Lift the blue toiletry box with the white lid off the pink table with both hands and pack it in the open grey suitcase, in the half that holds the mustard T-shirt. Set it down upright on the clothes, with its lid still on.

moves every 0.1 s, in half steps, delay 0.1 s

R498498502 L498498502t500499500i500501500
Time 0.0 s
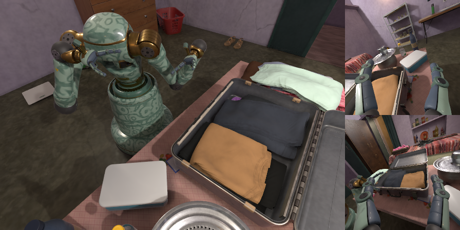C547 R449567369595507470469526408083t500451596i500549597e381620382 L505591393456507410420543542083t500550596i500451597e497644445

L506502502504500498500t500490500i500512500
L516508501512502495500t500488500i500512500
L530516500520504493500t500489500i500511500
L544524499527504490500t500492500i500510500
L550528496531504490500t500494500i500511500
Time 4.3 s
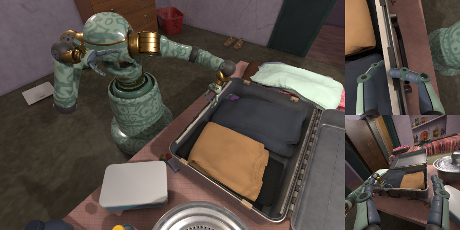C547 R448567370595507470470526408083t500450596i500549597e381621383 L536637395455583467438498578012t500500585i500478597e523613462

Lt500542511i500504500
R500498502 Lt500541511
L494512502
L494512502t500540510
L494512502
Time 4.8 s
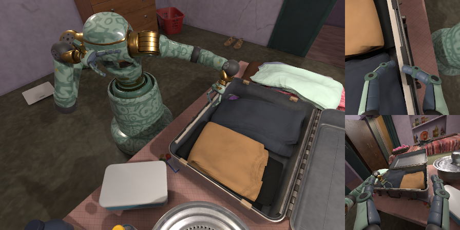C547 R449567370595507470469526408083t500450596i500549597e381621383 L536637395455583467437498578010t500505587i500484597e523613462

L496512502
L496510504
hold
L494510502
L494510502
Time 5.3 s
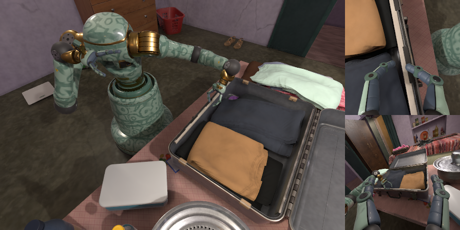C547 R449567369595507470469526408083t500450596i500549597e381621383 L537636394455583467437497578015t500510591i500484597e524612461

L494508502t500533505
L496508502
hold
hold
Lt500529503
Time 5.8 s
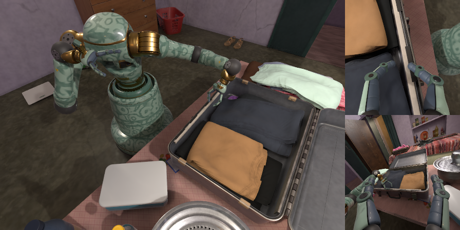C547 R449567370595507470469526408083t500450596i500549597e381621382 L537635394455583467437497578019t500514594i500484597e524612461

hold
L492504505t500538498i500491499
L488494507t500539498
L485488511502500502500t500539497i500492500
L487488509500500500500t500510499i500496500
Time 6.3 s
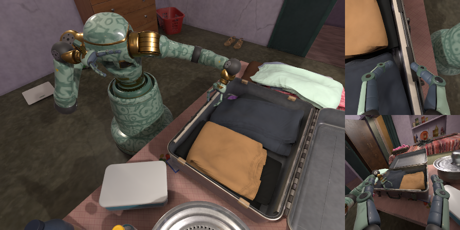C547 R449567369595507470469526408083t500450596i500549597e381621382 L536635394454583468438496578043t500533596i500479597e524612462

L492498507t500482503
L494512506t500477503
L496526504t500484501
L496538502t500492500
L494536504
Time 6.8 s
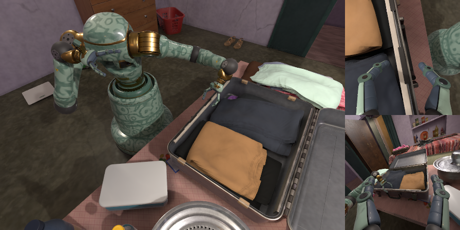C547 R449567370595507470469526408083t500450596i500549597e381621382 L534638396454583468438496578042t500528596i500475597e522614464

L489518509
R498498502 L483504513
L483500517
L479498520
L472498528
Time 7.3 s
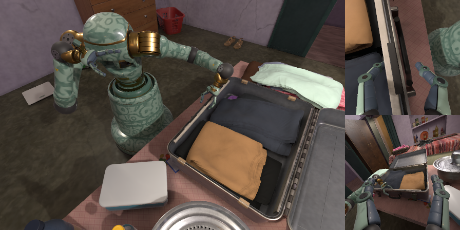C547 R449567369595507470469526408083t500450596i500549597e381620382 L531642399454583468438496578040t500526597i500475597e518615468

L466498533
L462498535i500509501
L459496539i500521503
L453496544i500534506
L453498544i500539504
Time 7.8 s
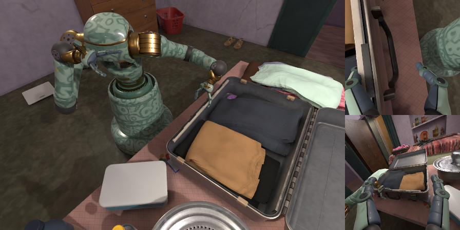C547 R449567369595507470469526408083t500450596i500549597e381620382 L523642406454583468438495578065t500525597i500450592e511616476

L457498541i500541502
L463498537i500543500
L468498530i500544498
L476498522i500543495
hold
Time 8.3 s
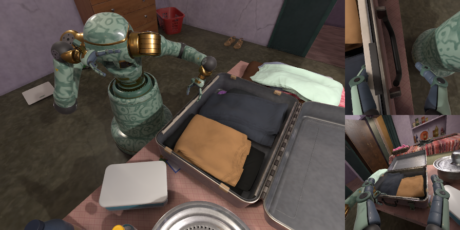C547 R449567370595507470469526408083t500450596i500549597e381621382 L516641414454583468437496578054t500525597i500461595e503616482

Li500540493
hold
hold
L492500507i500537492
hold
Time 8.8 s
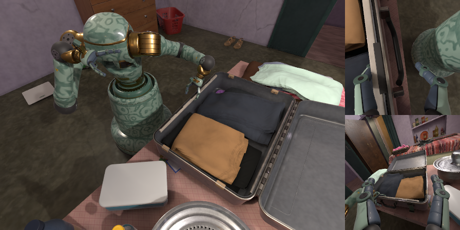C547 R449567369595507470469526408083t500450596i500549597e381621382 L514641415455583467437496578047t500525597i500467596e502616483

Li500536491
hold
hold
hold
Li500533490
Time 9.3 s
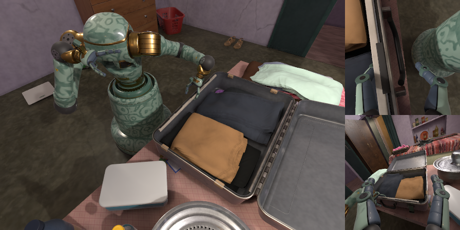C547 R449567369595507470469526408083t500450596i500549597e381621382 L514641415455583467437497578044t500525597i500471596e502616483

hold
hold
hold
hold
Li500530491
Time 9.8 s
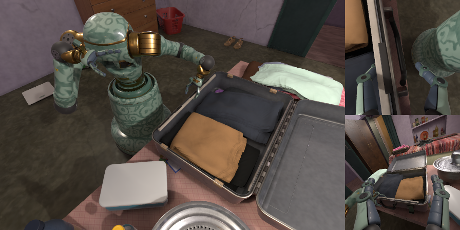C547 R449567369595507470469526408083t500450596i500549597e381621382 L514641415455583467437497578040t500525597i500474596e502616483

hold
hold
Li500528491
hold
hold
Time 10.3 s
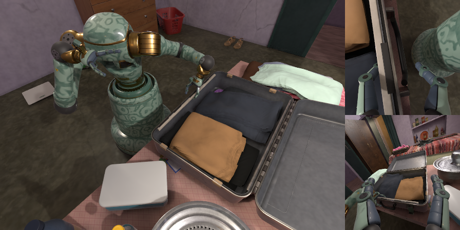C547 R449567369595507470469526408083t500450596i500549597e381621382 L514641415455583467437497578038t500525597i500477596e502616483

Li500526492
Li500525492
Li500524492
Li500523493
Li500522493
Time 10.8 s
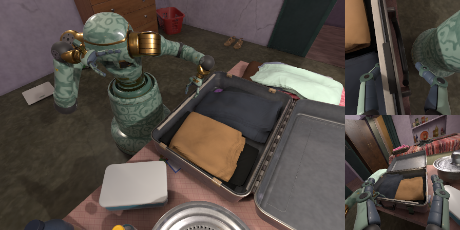C547 R449567369595507470469526408083t500450596i500549597e381621382 L514641415455583467437497578036t500525597i500479596e502616483

Li500521493
Li500520494
R498500500t500504500i500494500 L498498502t500498500i500521493
R496508494498500504500t500512500i500488500 L508496495
R491518485495500510500t500512500i500489500 L515486487i500519494
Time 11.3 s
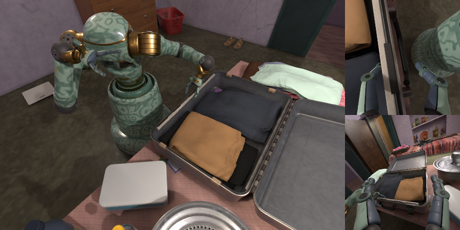C547 R449567369595507470469526408081t500453597i500545597e380621383 L514641415455583467437496578032t500525597i500482596e503616482

R488530473489498519500t500510499i500490499 L511456483i500517494
R483540463486496525500t500507500i500489500 L498430476498502502500i500509496
R479546455484498527500t500505500i500489500 L474440452490508507500i500505497
R479550453484498527500t500505500i500489500 L450466425481514511500i500504497
R479550453484498529500t500505500i500495500 L441480410477518512500i500502499
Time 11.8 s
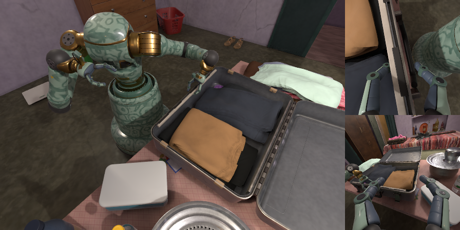C547 R446576361593521470467511406051t500467597i500529597e373620384 L515632408452581467439496579022t500524597i500491594e510614478

R479546453484498529500t500507500i500496500 L443484404477518510500i500501498
R481546453484498529500t500502500 L447484404476518508500i500496502
R481546453484496529500t500496500i500496500 L449484401476516506500i500492503
R481544453484496529500t500504500i500499500 L451484399480516501500i500490504
R481544453482498529500t500503500i500498500 L455486399482514497500i500488503
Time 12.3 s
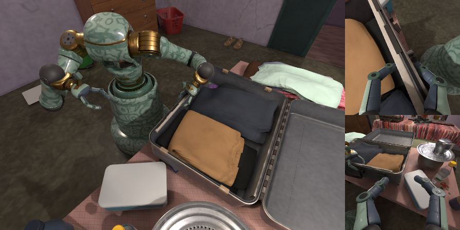C547 R440592346584543468471485405040t500471597i500522597e366617384 L500629381439568460453509588023t500527597i500493593e523619455

R481544453482498529500i500499499 L461492399483514493500t500496499i500489502e547468402
R485544455484498529500t500501499 L469492398485514493500i500491501e547450398
R483542457484498529500t500502500i500501500 L473496404489512489500t500498500i500494501e539438397
R481538461486498527500 L475498410493510484500e531424398
R484534467488498523500 L482498423495508484500e520422410
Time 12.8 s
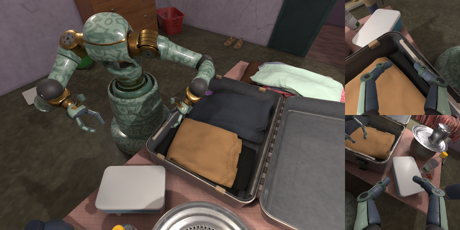C547 R435604333571559461480464409034t500476596i500521597e364614383 L490627353439568460466523591034t500523596i500478596e534605428

R488528473489498519500i500501500 L494500438497504484500t500501500e501464428
R490524477491498515500 L498502448499504486500
R490526475491500515500 L494504446501506486500
R488536467487500521500 L495508432504508478500
R483548459484498527500 L496512416506508469500
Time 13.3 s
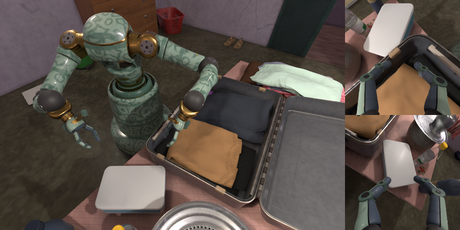C547 R432613325560567456488453413035t500477597i500522597e365613382 L489628335447576462474528593035t500524596i500478597e529607409

R483562457484496527500 L500518412508508465500
R483570457484498527500 L504524419509508465500
R485576465488498523500 L509534431512508467500
R488580475491498519500 L512548441514506471500
R493566484493500511500 L507550461509504479500
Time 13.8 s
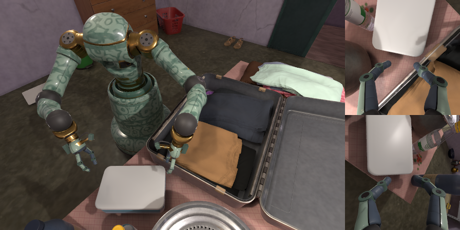C547 R427632314544573448504441420035t500477597i500522597e368616382 L491636314471592474490524597033t500522596i500478597e512608385

R496542494496500504500 L505540486503502488500
R500520500 L506528500502500496500
R502506502 L506522504
Lt500504500
Lt500505500
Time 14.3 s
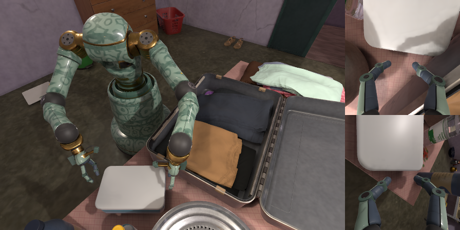C547 R427641312542574446506439421035t500477597i500522597e368618383 L491644309478595479493520598032t500521596i500478597e508608381

hold
Lt500505500
Lt500506500
R498496504
Lt500506500
hold
Lt500506499
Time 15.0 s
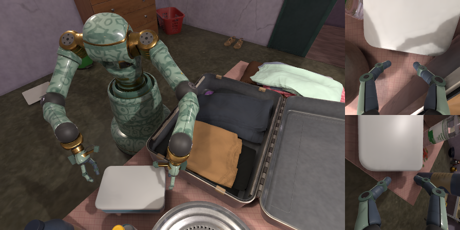C547 R426640312542574446506439421035t500477597i500522597e368618383 L491644309478595478493521598034t500522597i500478597e508608382

hold
L503502508
L503510508
L505516514
L508512522
L510506531t500506499
R500496504 L511504539t500508499
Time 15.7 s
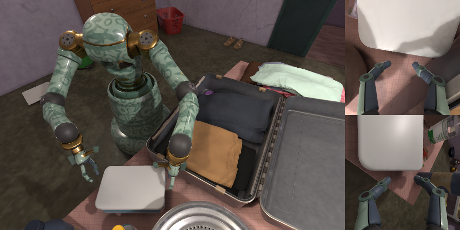C547 R426641312542574446506439421035t500477597i500522597e368618383 L491646310478595479493520598031t500520597i500478597e508609382

L513504545
R502496504 L520502549t500513499
L500496502500500500500t500511500i500503500
L500498498t500512499
R498500500 Lt500503500i500502500
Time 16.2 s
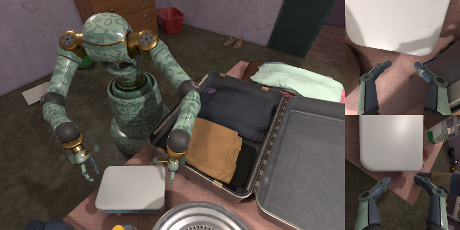C547 R427640312542573447506439421035t500477597i500522597e368618383 L491646315479596480492519598036t500526596i500479597e511610386

R496500500 Lt500496500
R494498500 L498498504t500496500
Lt500496500
Lt500497500
hold
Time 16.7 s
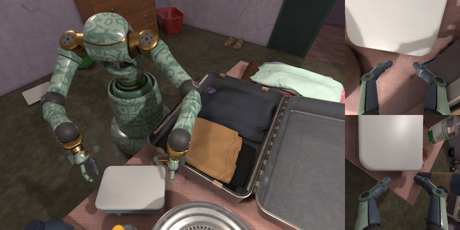C547 R426640312541574446506439421035t500477597i500522597e368618383 L491646315478595479493519598030t500521596i500480597e512610386

hold
R502498504
hold
hold
R498498502
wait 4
R495500488498502500500 L497496488498502500500
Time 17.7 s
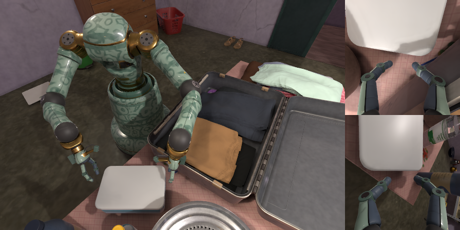C547 R426640312542574446506439421035t500477597i500522597e368618383 L491646315478595479493520598030t500520596i500480597e512610386

R492504475 L496496474496504500500
R492524475498504500500 L498502472494504500500
R495546482 L498512478494504500500
R499558492498502498500 L493528486496502500500
R504560500 L490544497
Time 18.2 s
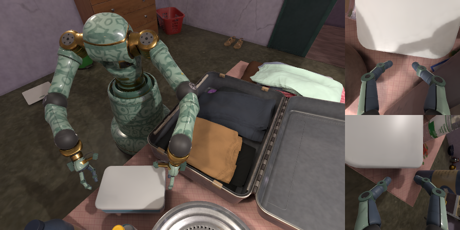C547 R425648307540573445504438422035t500477597i500522597e372620383 L491648309477594476496523597030t500520596i500480597e507610382

R508550501 L490548503
R512536503 L490542503
R514518503 L488524503
R516504503 L488506503
R514498503 L488498501
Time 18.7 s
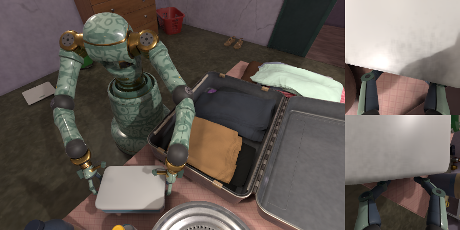C547 R428658307540572444503438422035t500477597i500522597e376622384 L488659308477594476495523597030t500520596i500480597e504613382

R512498503 L488496501
L488496501
hold
Rt500502500 L488496501498500502500
hold
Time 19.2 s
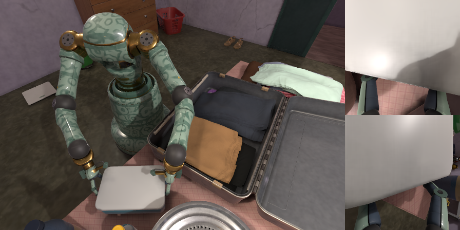C547 R429658306540572444503438422037t500477597i500525597e378622384 L487659308478595476496523597031t500521596i500480597e504613382

hold
R512496497 L488496501t500498501
R513494491 L486494501500502502500
R514480495 L486484501
R514464501 L486468501t500498500i500501500
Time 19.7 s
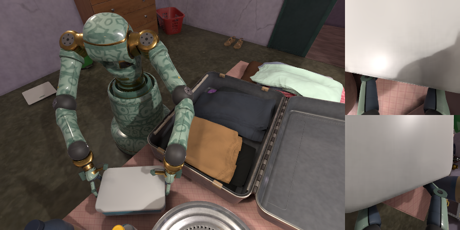C547 R429658305539573444503438422037t500476597i500525596e379622383 L487658308478595477497523597031t500520597i500479597e504613382

R514440503 L486442501
R514422505 L486422503i500502500
R515408507e491466481 L486410503
R517404509 L488406505
R519402509 L490404507t500500499
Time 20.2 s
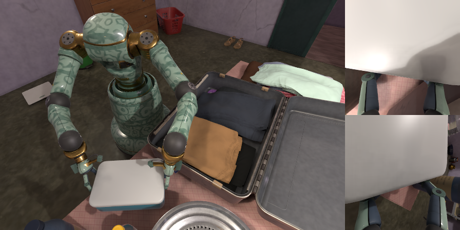C547 R430641305539573444504438422033t500478596i500521596e376617381 L488641309478595476496523597027t500519597i500481596e507608381

R523404512i500500501 L495406508
R523420514 L497420510
R523438514 L497440512i500498501
R521464511500498498500 L493466509
Ri500501500 Lt500501500i500497501
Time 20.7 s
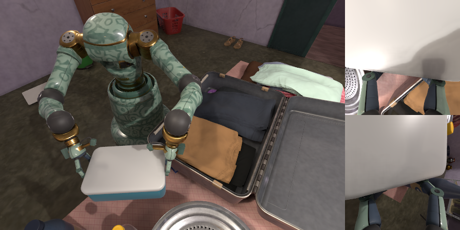C547 R432621307539573444504438422031t500478597i500520597e375608377 L490622311478595476496523597027t500520596i500482596e511599381

R512494505
R512494505
R514492505 L488494503t500501501i500496501
R525488508500494498500 L497488512500500502500e498506500
R537482511502490498500 L510482523502494504500i500495501
R557474518504484496500 L527474540502488504500
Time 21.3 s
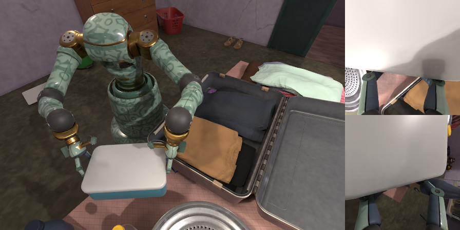C547 R434620307539574445505438421031t500478597i500520596e377607376 L492620312478595476494523597027t500519596i500482596e513600382

R574466523504478496500 L542468557502484504500t500502500
R584464530502476498500 L549468567502482506500i500494501
R587468536502476498500 L551470572502480506500
R587472540504476498500 L550474577500480506500t500503501
R587476544504476498500 L550478579500480506500
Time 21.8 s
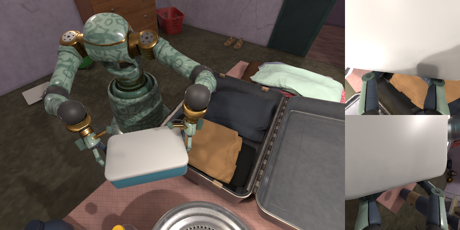C547 R449613312548575454518441422031t500478596i500520596e386602374 L505614326480595475479520596027t500519596i500481596e525597395

R588480550502476498500 L548482581502480506500i500494502
R586482554504476498500 L548484583502482506500t500504501
R586484556504476498500 L546488583500482506500i500493502
R586490558504478498500 L544492583500482506500
R589496562502478498500e557486512 L544496583500484506500i500492501
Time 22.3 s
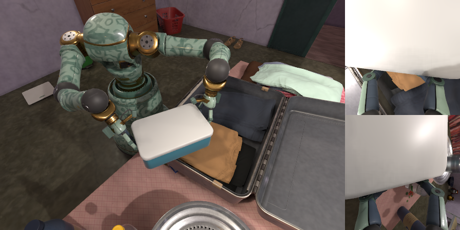C547 R469609323555577467534443425031t500478596i500520596e399598374 L522610348482595474460517590027t500519597i500482597e537580422

R589504564502480498500 L546504581498484504500
R587518562500482498500 L544520577496484504500t500504500i500492501
R580536558500482496500e552506520 L539538569496488504500
R564560548502486496500e536516519 L528562550496492504500t500505501i500492501
R543578535502490496500e525530518 L514580529498496504500t500505501i500492501
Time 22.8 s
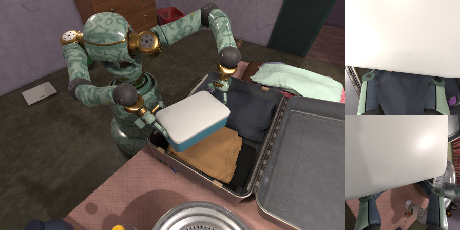C547 R489614336559577477546444431031t500478596i500520596e411597377 L537614370484594471446517582028t500520596i500481597e533560444

R528582524 L501584512498498502500i500492501
R517574519 L494576502
R511560515 L490562499
R511546513e511514511 L488548497
R511528513e511504507 L488532495i500491501
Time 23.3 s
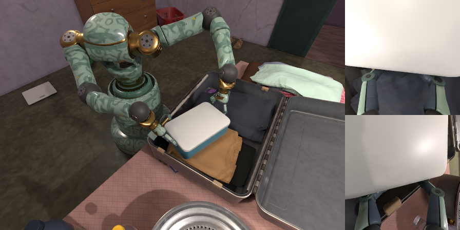C547 R494636339560577479548444433031t500478597i500520596e414607381 L540636375485594470443517580029t500520596i500481597e534565442

R509514513e510500505 L488518495
R509506513 L488508495
hold
hold
Lt500505501
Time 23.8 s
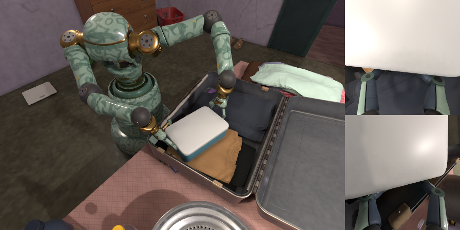C547 R494640340560577479548444433031t500478597i500520596e413607381 L540640375485594470443517580029t500520596i500480597e535566441

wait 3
R511500513t500499500 L489502493t500513500i500484500
R509504511t500492502i500508502 L490506495t500528498i500470497
R505502508t500480502i500521502 L496504498t500540493i500455491
R496498504t500475501i500528501 L502500504t500537490i500456487
R488496497t500476497i500528498 L509498509t500521492
R479490489t500486496i500519495 L515490515t500502499i500489492
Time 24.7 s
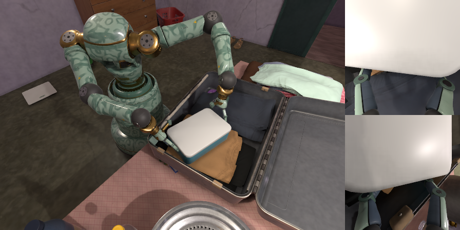C547 R494641340561577480548444433063t500462599i500536599e413608382 L541641375484594469443517581083t500556592i500443593e535566440

R484474495t500495498i500507497 L513470513t500489507i500507505
R488458505t500501500i500500499 L505452512t500488507i500515510
R489446511t500502501i500497501e483478483 L489442521498500502500i500516509
R485442513 L476440534496500504500t500496502
R483442517 L461454545496498506500i500505502
